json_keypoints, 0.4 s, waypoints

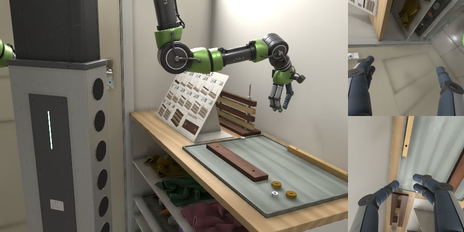R 327 -631 174, 4 -3 -100, -83 56 -5, 29, tips 0 -23 146, 12 23 147, -12 23 147. L 237 193 66, 76 -13 -64, -63 11 -77, 126, tips 0 75 145, 12 -74 147, -12 -74 147. Base. Camera -929 -583 475, 92 27 -28, 29 -96 2
{"right": {"points": [321.8, -626.6, 294.1, 347.3, -644.3, 175.6, 306.9, -616.8, 172.9], "thumb": [0.0, -23.3, 145.7], "index": [11.5, 22.7, 146.9], "middle": [-11.5, 22.7, 147.0]}, "left": {"points": [146.0, 208.9, 142.8, 190.4, 200.9, 9.8, 282.9, 185.0, 121.8], "thumb": [0.0, 75.1, 145.5], "index": [11.5, -74.0, 146.6], "middle": [-11.5, -74.0, 146.6]}, "base": [0.0, 0.0, 0.000]}

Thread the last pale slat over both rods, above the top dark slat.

{"right": {"points": [216.6, -727.0, 214.0, 238.0, -750.1, 95.7, 204.9, -714.6, 92.8], "thumb": [0.0, -22.4, 145.7], "index": [11.5, 22.8, 146.8], "middle": [-11.5, 22.8, 146.9]}, "left": {"points": [146.1, 208.9, 142.8, 190.5, 200.9, 9.7, 282.9, 185.0, 121.8], "thumb": [0.0, 75.2, 145.4], "index": [11.5, -74.1, 146.5], "middle": [-11.5, -74.1, 146.5]}}
